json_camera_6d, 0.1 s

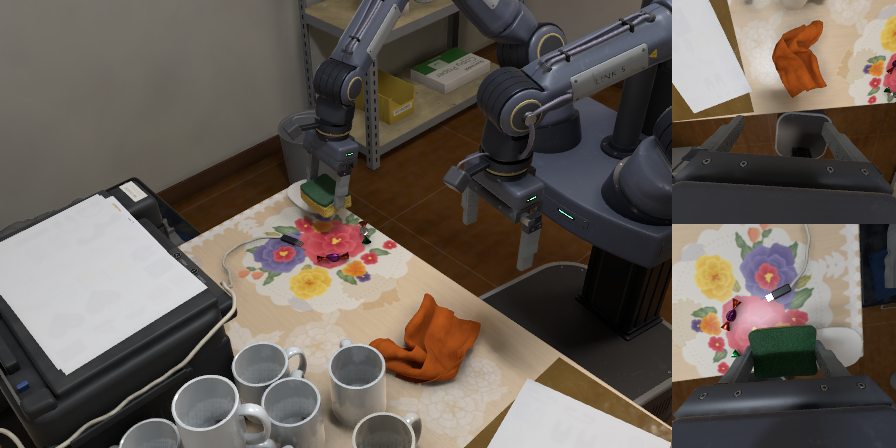R -21 -64 1359, -11 84 53, -60 -48 64, 79. L 232 19 1011, 6 77 64, -50 -53 69, 110. Camera 893, -6 -77 -64
{"right": {"position": [-0.021, -0.064, 1.359], "rotation": [-0.793, 0.249, -0.556, -0.599, -0.481, 0.640], "gripper": 0.079}, "left": {"position": [0.232, 0.019, 1.011], "rotation": [-0.865, 0.360, -0.350, -0.499, -0.529, 0.687], "gripper": 0.110}}

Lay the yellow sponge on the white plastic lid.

{"right": {"position": [-0.040, -0.091, 1.397], "rotation": [-0.793, 0.251, -0.555, -0.599, -0.483, 0.639], "gripper": 0.078}, "left": {"position": [0.232, 0.019, 1.011], "rotation": [-0.865, 0.360, -0.351, -0.498, -0.529, 0.687], "gripper": 0.110}}
